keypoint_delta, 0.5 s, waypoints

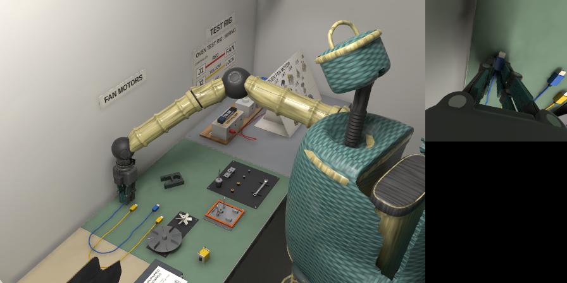R -330 1254 1342, -3 100 -6, 86 0 -51, 15. Base. Camera 1276, 0 59 81, 100 -1 0

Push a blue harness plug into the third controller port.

R536450489513499493487499508
